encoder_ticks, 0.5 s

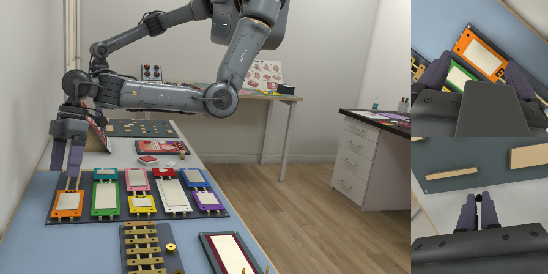R joints 65 51 -94 68 -62 -6 105, 498 -425 874, 0 0 -100, -4 100 0, 12. L joints 19 16 -6 80 1 -91 26, 567 390 926, 13 30 -95, 45 -87 -21, 94. Torso joints 637. Base. Camera 475 1273 1276, -27 -92 -27, -96 25 10
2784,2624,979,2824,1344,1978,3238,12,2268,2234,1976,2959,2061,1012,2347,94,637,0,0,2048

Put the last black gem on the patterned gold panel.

2765,2616,981,3070,1309,1853,3368,8,2268,2234,1975,2960,2061,1011,2347,94,637,0,0,2048
